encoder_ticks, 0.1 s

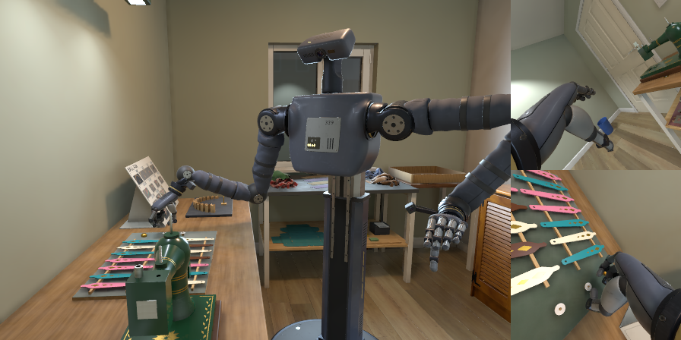R joints -10 18 44 108 31 -76 -15, 372 -539 47, 0 0 -100, 94 -34 0, 15, tips 17 26 106, 17 68 108, 6 44 74, -10 40 66, -21 39 60. L joints -13 98 -66 132 -77 -77 145, 337 379 153, 72 0 -70, -70 0 -72, 96, tips 15 12 123, 21 -106 124, 4 -106 125, -13 -107 122, -28 -104 102. Torso joints 710. Base. Camera 1125 480 459, -79 -60 -16, -60 80 -1
1939,2254,2551,3272,2398,1181,1879,15,17,26,106,17,68,108,6,44,74,-10,40,66,-21,39,60,1895,3164,1301,3552,1172,1168,3692,96,15,12,123,21,-106,124,4,-106,125,-13,-107,122,-28,-104,102,710,0,0,2048

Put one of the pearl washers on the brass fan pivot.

1940,2249,2553,3270,2396,1185,1874,15,17,26,106,17,68,108,6,44,74,-10,40,66,-21,39,60,1895,3165,1301,3553,1172,1167,3692,96,15,12,123,21,-106,124,4,-106,125,-13,-107,122,-28,-104,102,710,0,0,2048
